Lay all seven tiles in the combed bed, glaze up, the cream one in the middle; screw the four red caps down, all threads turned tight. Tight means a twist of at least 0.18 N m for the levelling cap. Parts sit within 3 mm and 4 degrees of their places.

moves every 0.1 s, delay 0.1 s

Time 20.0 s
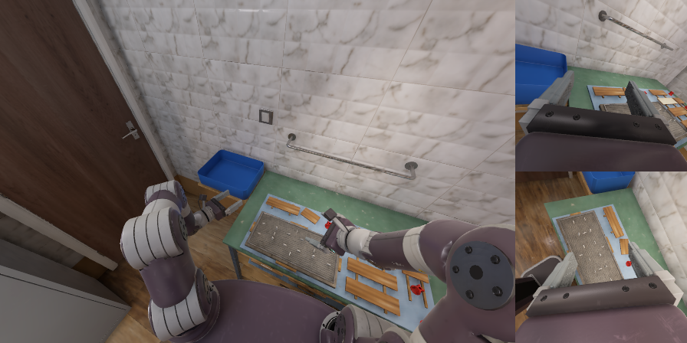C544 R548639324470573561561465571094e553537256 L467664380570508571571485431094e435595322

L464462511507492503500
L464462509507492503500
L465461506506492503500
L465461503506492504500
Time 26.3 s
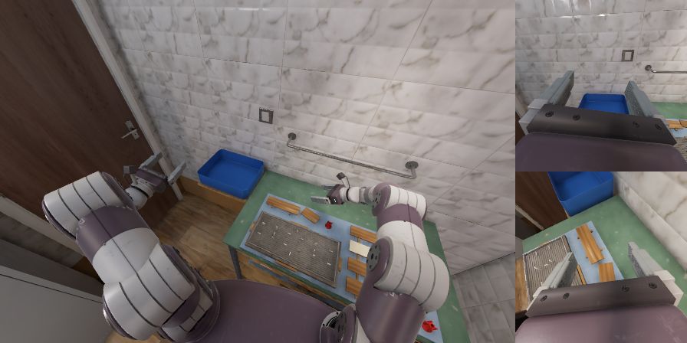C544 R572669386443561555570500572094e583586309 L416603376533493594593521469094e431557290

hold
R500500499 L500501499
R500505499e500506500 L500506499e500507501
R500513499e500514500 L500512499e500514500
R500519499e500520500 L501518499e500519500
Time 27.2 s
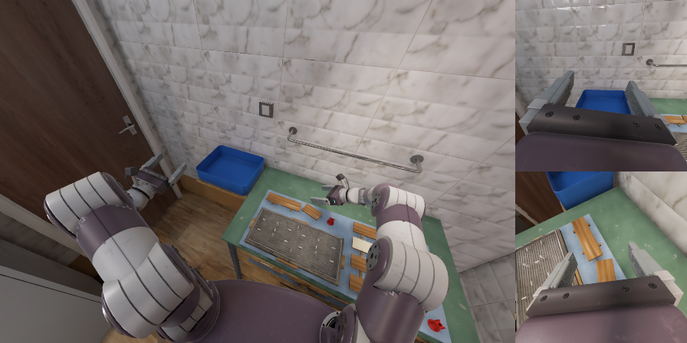C544 R572670386443561555570500572094e583587310 L416605376533493594593521469094e430557291

R500519499e500520500 L500519499e501521500
R500520499e500521500 L500520498e500521500
R500519499e500521500 L500520498e500521500
R500519499e500521500 L500519499e500521500
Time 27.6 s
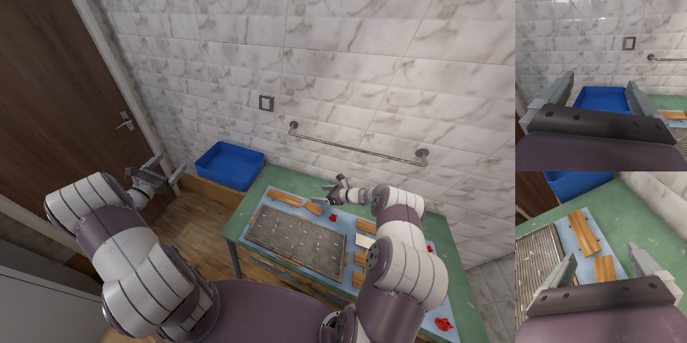C544 R572670386443561555570500572094e583586310 L416605376533493594593521469094e430556291

R500520499e500521500 L500519499e500521500
R500520499e500521500 L500520499e500521500
R500518499e500520499 L501518499e501520500
R500513499e499516498 L501513499e503517498
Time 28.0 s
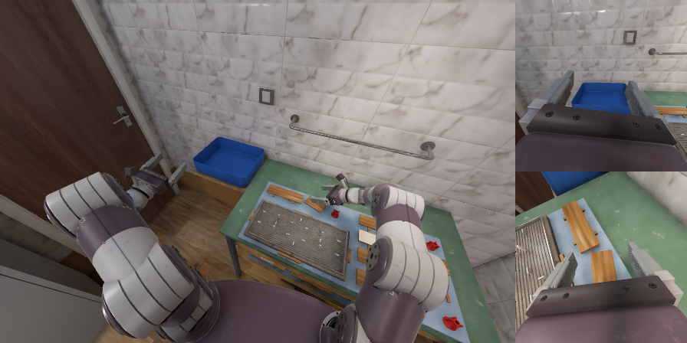C544 R572670386443561555570500572094e583586310 L416605376533494594593521469094e430556291

R500506499 L500506498e502511497
Le500504500
hold
hold
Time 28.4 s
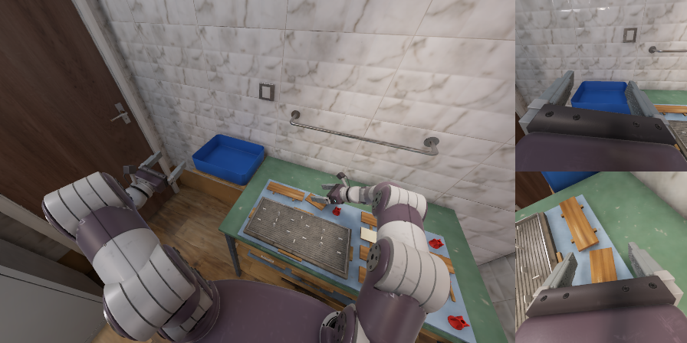C544 R572668386443560555570500572094e582586309 L416603376533493594593521469094e431557290

hold
hold
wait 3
R498514496498500498480
R497528494496501496500
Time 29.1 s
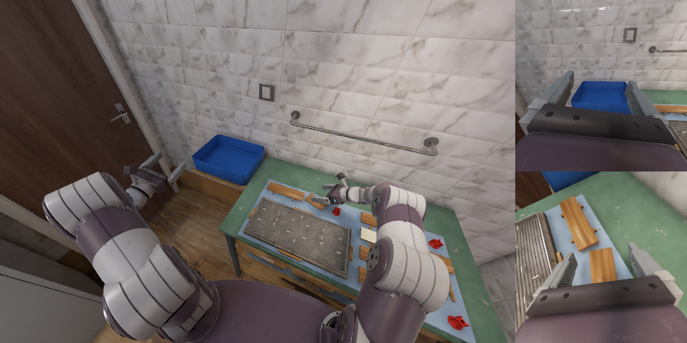C544 R571671386443562555570500572077e582587310 L416603376533493594593521469094e431557290

R497528495
R499521498
R500513499500500499500
R500507499
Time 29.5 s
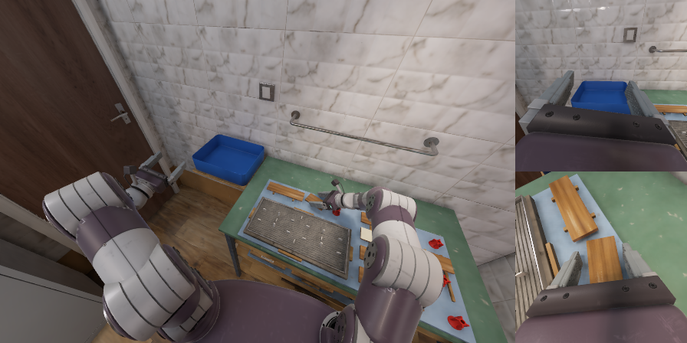C544 R570681385446565553570500571074e582593311 L416603376533494594593521469094e431557290

L500499499
R500500499
R500500499500500500460
R500500499500500500460
R501500499500500500460
hold
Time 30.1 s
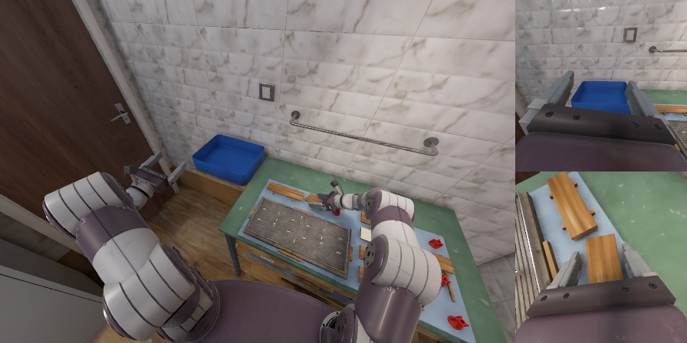C544 R570682385446565553570500571074e582593312 L416603376533493594593521469094e431557291

R500500499501500500460
R500500499501500500490
R500500499500500500490
R500500499500500500490
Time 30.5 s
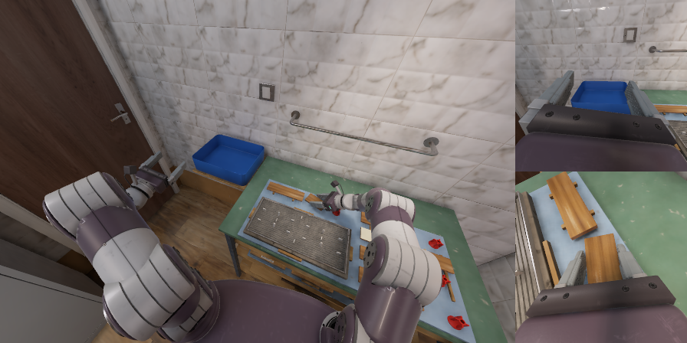C544 R571682385446565553570500571057e582593312 L416603376533493594593521469094e431557291

hold
hold
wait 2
R500489499
R499476499
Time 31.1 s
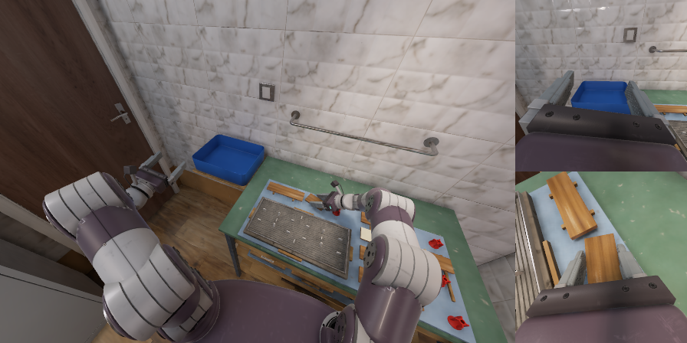C544 R571681384445565553570501571057e582593312 L416603376533493594593521469094e431557290

R494463497500498499500
R485458494500496500500
R472465489500495500500
R460477485501494501500
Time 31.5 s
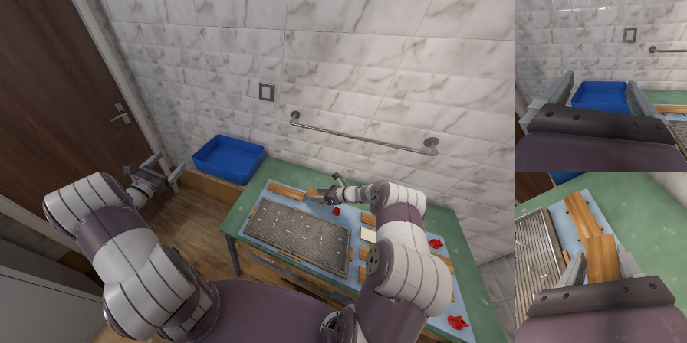C544 R566666383444565552568500573057e579582309 L416603376533493594593521469094e431557290

R453488484501493501500
R451495483500494501500
R451498482500494501500
R451499481501494500500
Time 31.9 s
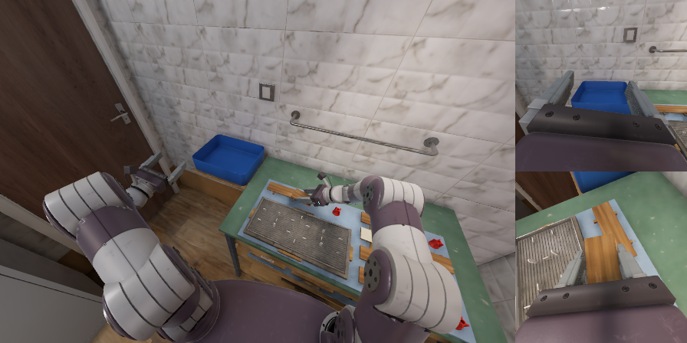C544 R546662376440565547562499579057e570574305 L416603376533493594593521469094e431557290

R451499481501494500500
R451499482500494501500
R451499482500494501500
R452499482501494501500
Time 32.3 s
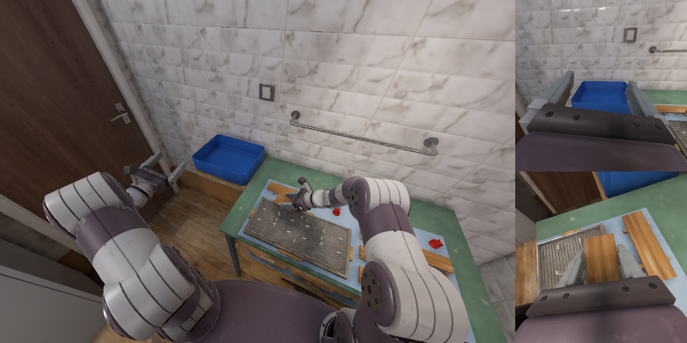C544 R522663367436564542554499584057e556570302 L416603376533493594593521469094e431557291

R455502482501494501500
R459504483500494501500
R471507488500495501500
R484509493500496500500
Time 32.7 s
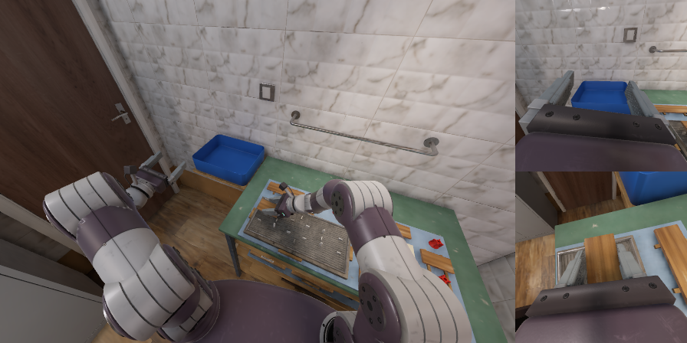C544 R507664361433564537547499588057e549570301 L416603376533493594593521469094e432557291

R494506497501497500500
R499501498
hold
hold
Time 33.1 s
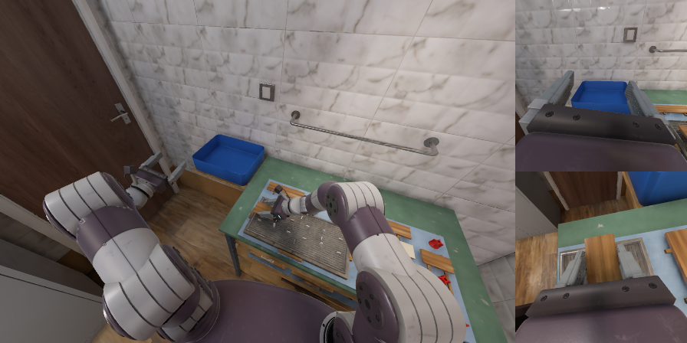C544 R504667360432564535544498590057e547572302 L416603376533494594593521469094e432557290

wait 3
R501499499
hold
R501499499
hold
R501499499
hold
hold
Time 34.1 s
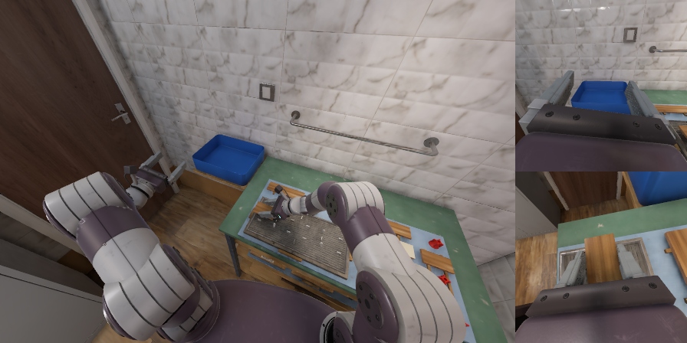C544 R504667360432564535544498590057e547572302 L416603376533493594593521469094e432557291

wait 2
R504499495499500501500
R506499491499500502500
R504498493
hold
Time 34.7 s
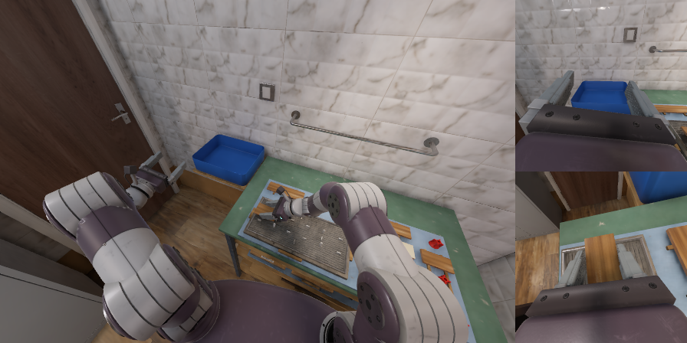C544 R505667358431563535545500590057e548572301 L416603376533493594593521469094e432557291

R501499499
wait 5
R501500499
R501502499499499499500
R501504499
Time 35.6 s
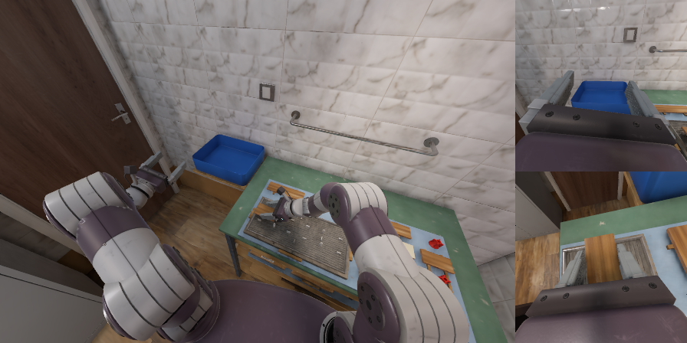C544 R505667358431563535544500590057e548572301 L416603376533493594593521469094e432557291

R501507499500500500500
R501509498
R501510499
R500509499
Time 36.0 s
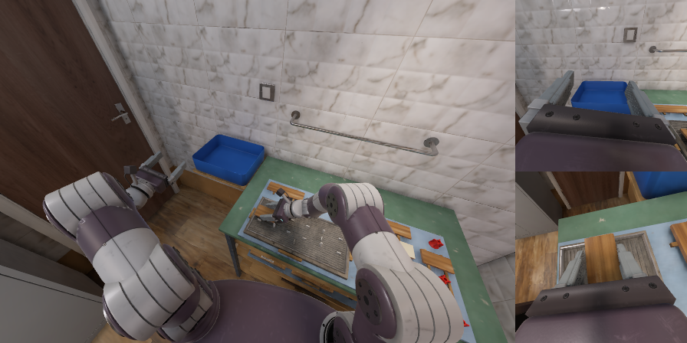C544 R505670358431564534544500590057e548574303 L416603376533494594593521469094e432557291

R500507499
R501506499
R501506498
R501505498
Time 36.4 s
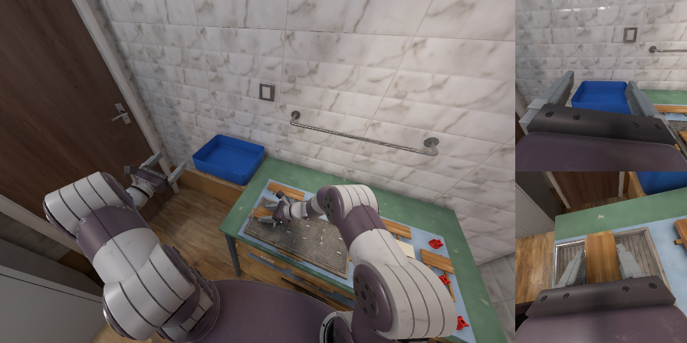C544 R505675358431564534544500590057e548578305 L416603376533493594593521469094e432557291

R501504499
hold
hold
R500499499500500500510
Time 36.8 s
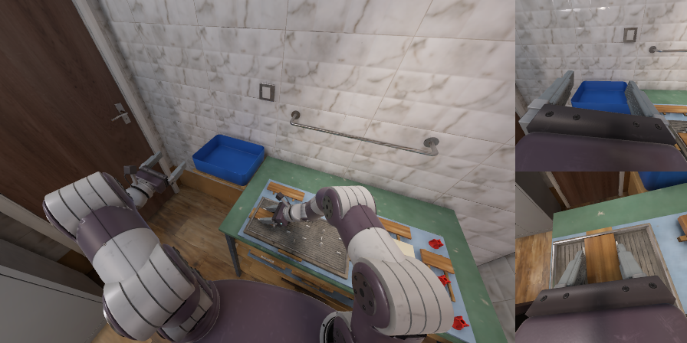C544 R505676358431564534544500590057e548579305 L416603376533493594593521469094e432557291

hold
R501497499
R501486499
R503476502501500500515
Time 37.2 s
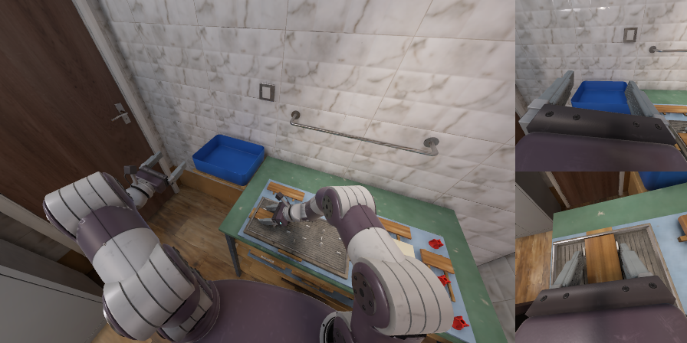C544 R505675358431564533544500590067e548577304 L416603376533494594593521469094e432557291

R516477514501500501500
R530484529
R538492537500500502500
R540497540501500502500
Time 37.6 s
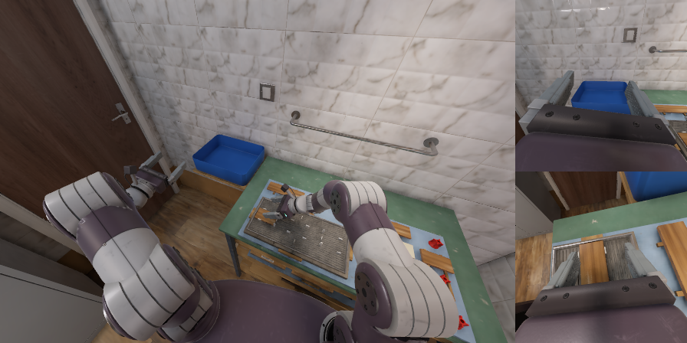C544 R512667365430563534544500590082e552574306 L416603376533493594593521469094e432557291

R539498540
R539498539501501501500
R538498537501501501500
R535499535502501501500
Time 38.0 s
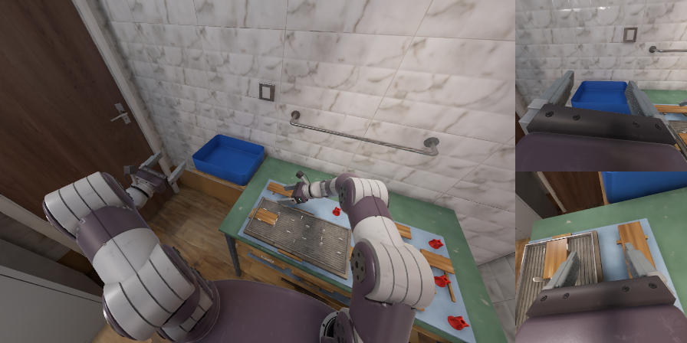C544 R530666385428561534544500590082e564585316 L416603376533494594593521469094e431557290

R526501526
R516502516501500501500
R507501507
R502499502
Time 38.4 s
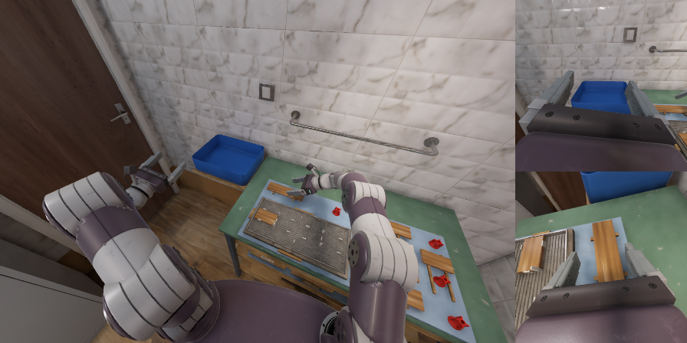C544 R539667395427559535543500590082e569593319 L416603376533494594593521469094e431557290

hold
hold
hold
hold
hold
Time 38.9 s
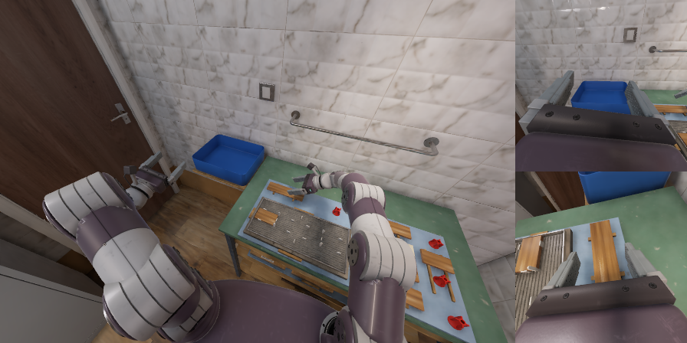C544 R540667396427559535544500590082e569593320 L416603376533493594593521469094e431557290

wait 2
R496513501500500501492
R493526503
R495526503501501501500
R499520501
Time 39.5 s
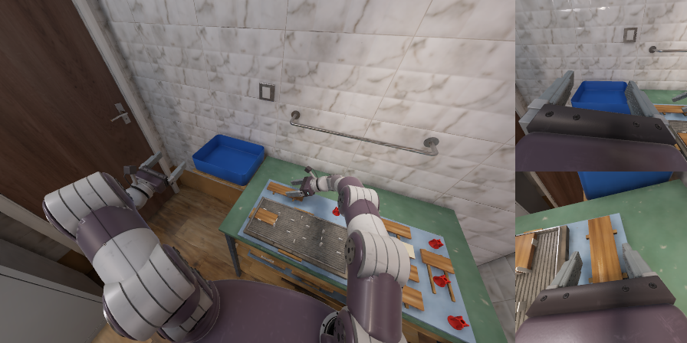C544 R538674397427558535544500590074e568599321 L416603376533494594593521469094e431557290

R501513499
R501506499
R500502499500500500500
R500500499
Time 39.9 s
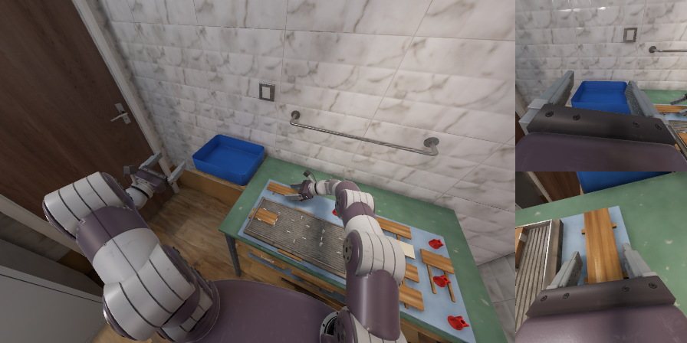C544 R538679397427558536544500590074e569604322 L416603376533493594593521469094e431557290

hold
R501499499500500500460
R501499498500500500460
R500499498500500500460
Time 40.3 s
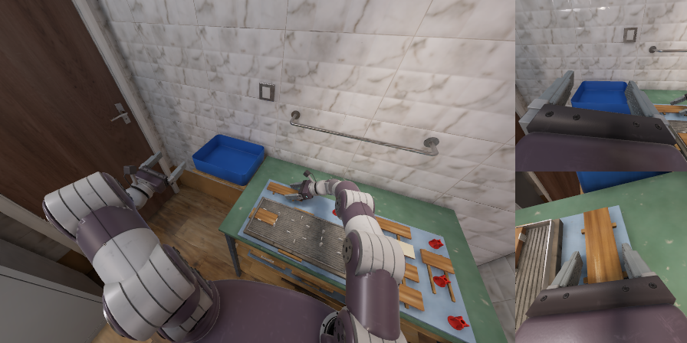C544 R538679397427558536544500590059e569604322 L416603376533493594593521469094e431557290

R500499499500500500490
R500499499500500500490
R500499499500500500490
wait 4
R500489499
R500478498
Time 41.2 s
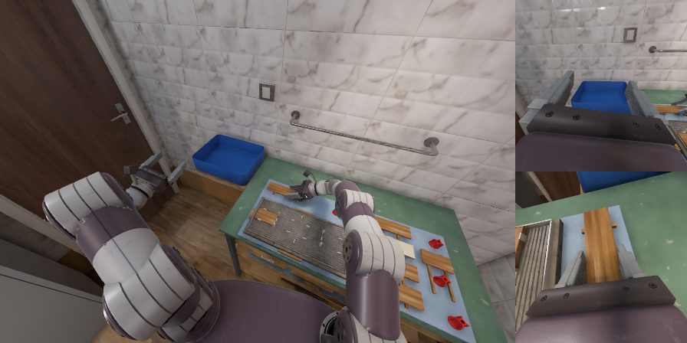C544 R538679397427558536544500590057e568604322 L416603376533493594593521469094e431557290

R499466494
R497461487
R492467474
R488478463
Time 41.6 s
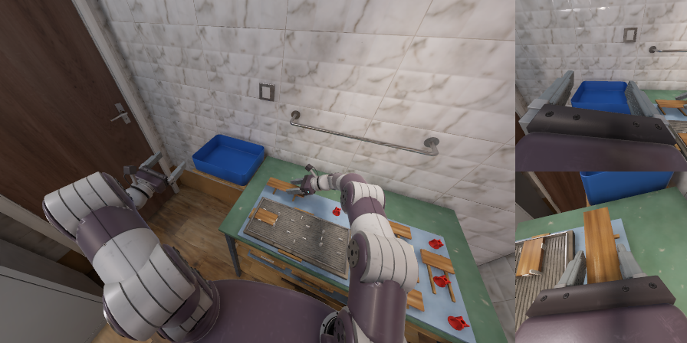C544 R537665393427558536545500589057e568592319 L416603376533493594593521469094e431557290

R486489456500499501500
R486496455
R487501457
R488504461500498500500
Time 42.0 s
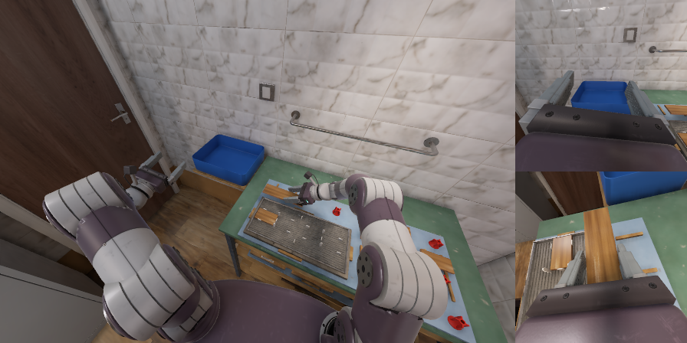C544 R531662375427558537545500589057e565578310 L416603376533493594593521469094e431557290

R491507473
R495509485
R498506493
R500502497
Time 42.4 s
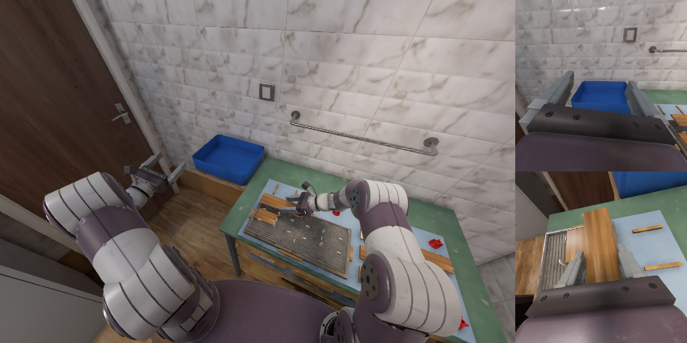C544 R528666365427559535543500590057e563575305 L416603376533493594593521469094e431557291

hold
hold
hold
hold
hold
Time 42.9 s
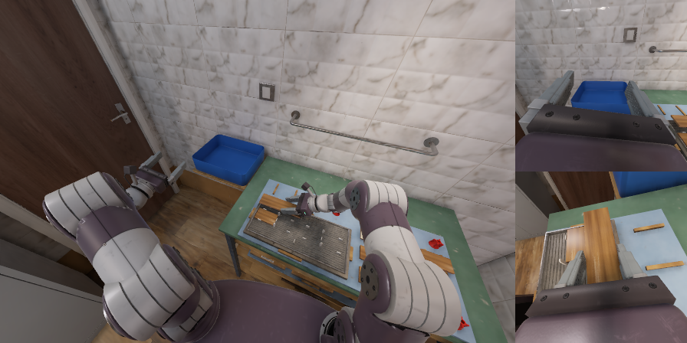C544 R528666365427559535543500590057e563576305 L416603376533493594593521469094e431557290

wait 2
R502498498501501501500
R504498498
R503500498500500501500
R501502499
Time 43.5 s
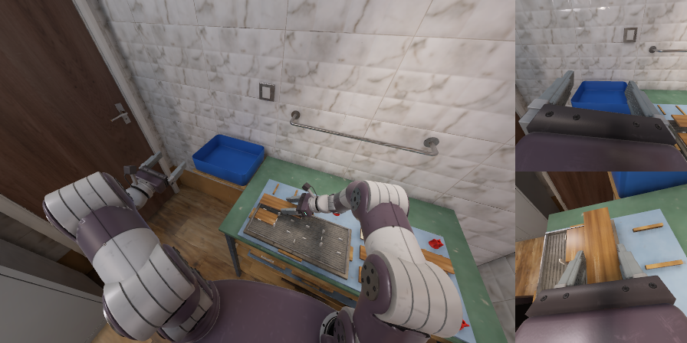C544 R529666365427558536544499590057e563576305 L416603376533493594593521469094e431557290

R501505500
R501508499
R500510499
R500510499
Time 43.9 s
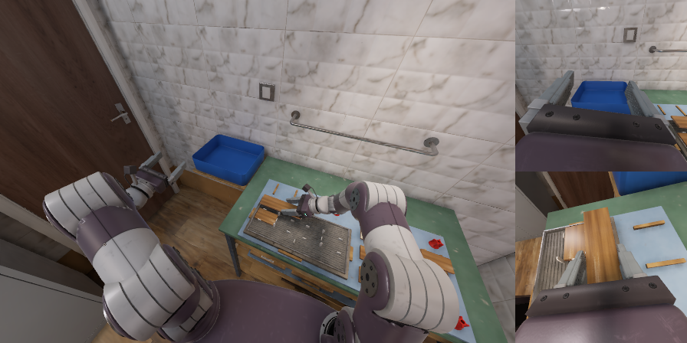C544 R529669365427558536544500590057e564579307 L416603376533494594593521469094e431557290

R501508499
R501507499
R501505499
R500504499
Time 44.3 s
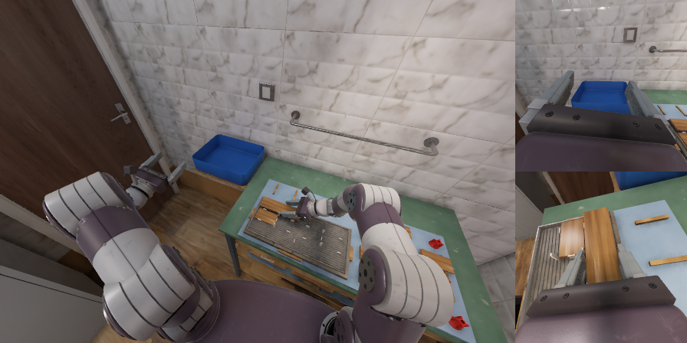C544 R529673365427558536544500590057e564581308 L416603376533493594593521469094e431557290

R500503499
R500502499
R501502498
hold
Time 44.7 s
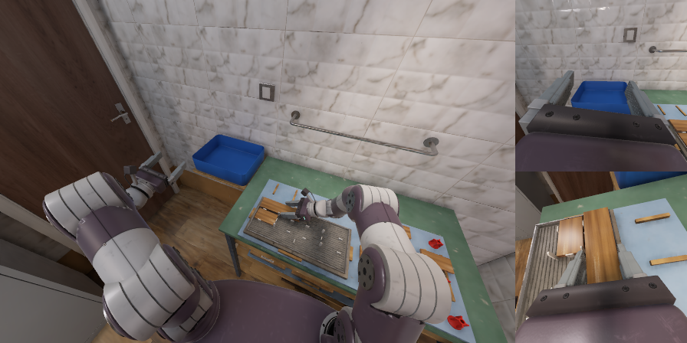C544 R529674365427558536544499590057e564583309 L416603376533493594593521469094e431557291

hold
L501499499
R500501498
R500496498498500500500
R501492498497500500500
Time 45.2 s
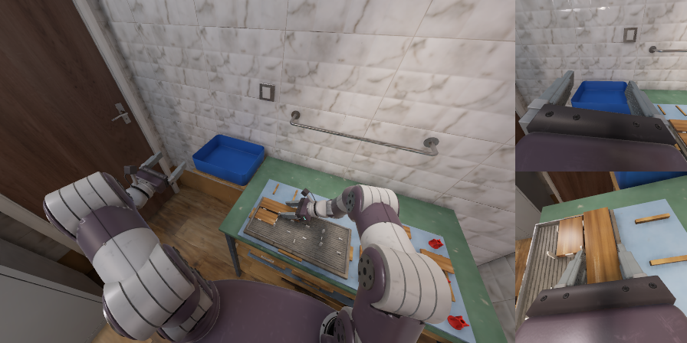C544 R529674365427558536544499590057e564582308 L416603376533493594593521469094e431557291

R501492499
R500495498500500500500
R500497499
hold
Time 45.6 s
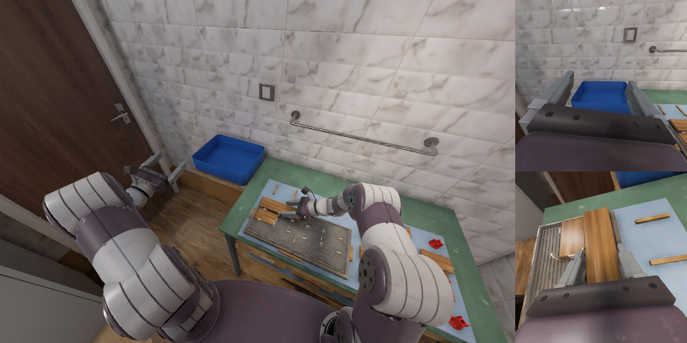C544 R529672364427559535544501590057e564580308 L416603376533493594593521469094e431557290

hold
hold
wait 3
R501499499501500500500
hold
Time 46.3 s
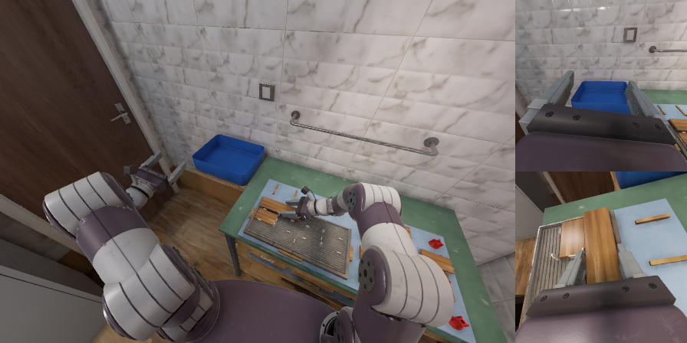C544 R529672365427559535544501590057e564580308 L416603376533493594593521469094e431557290

R500500499
R500502499
R501503499
R501504499
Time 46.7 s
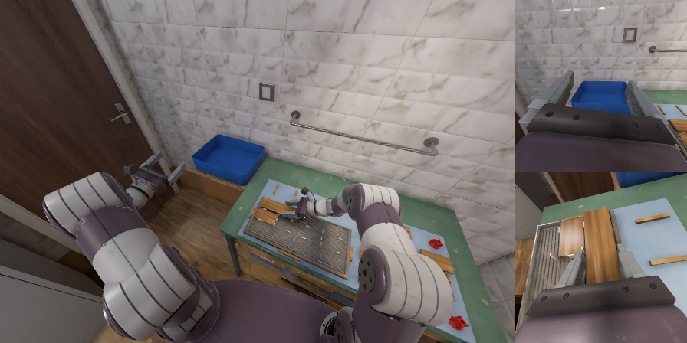C544 R529673365427559535544501590057e564581308 L416603376533493594593521469094e431557290

R500503499
R500502499
hold
hold
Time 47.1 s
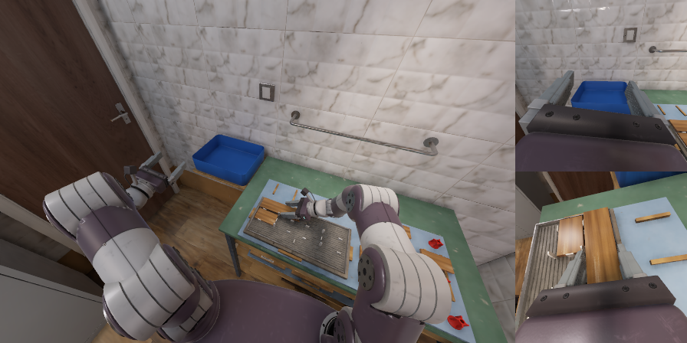C544 R529674365427559536544500590057e564582309 L416603376533493594593521469094e431557291

R500496498
R500491498
hold
hold
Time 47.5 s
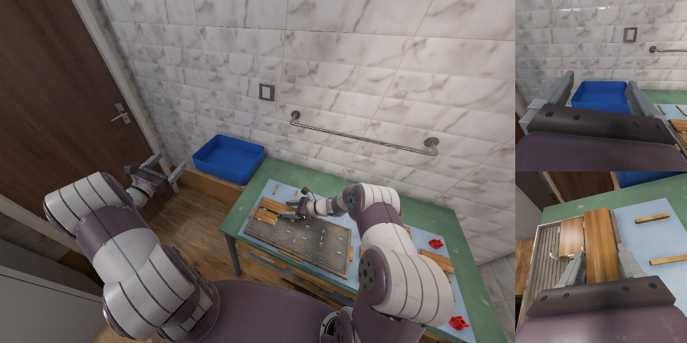C544 R529673364427559535544501590057e564581307 L416603376533494594593521469094e431557290

hold
R501498499
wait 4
R500498500501500501500
R500499500
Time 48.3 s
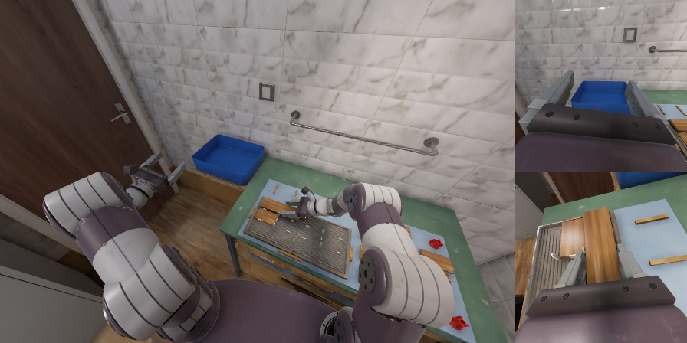C544 R529672365427559535544500590057e564580307 L416603376533493594593521469094e431557290

R501501500501500501500
R501503499
R500503499
R500503499
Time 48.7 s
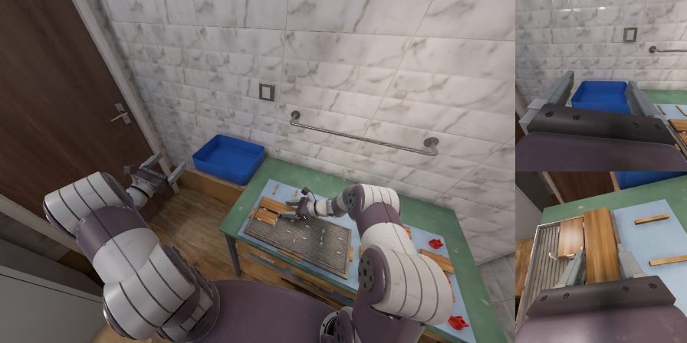C544 R529673365427558536544500590057e564582308 L416603376533493594593521469094e431557290

R500503498
R501502498
hold
hold
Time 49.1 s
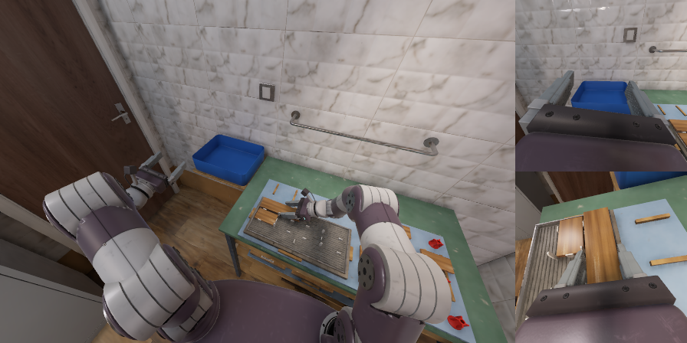C544 R529674365426557536544499590057e564583308 L416603376533493594593521469094e432557291

R501495498498501500500
R501491497
R501491498499500500500
hold
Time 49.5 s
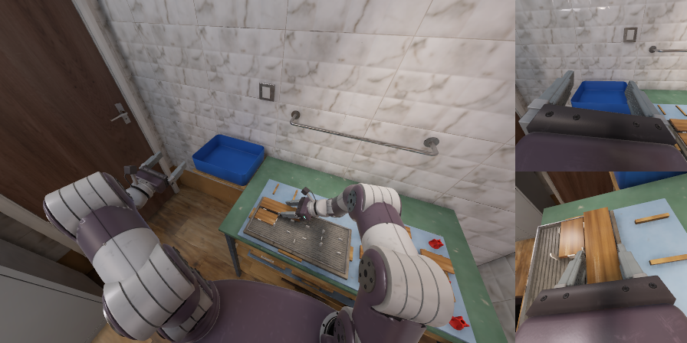C544 R529672364427558536544501590057e564581307 L416603376533494594593521469094e431557290

hold
hold
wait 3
R500498500501500500500
hold
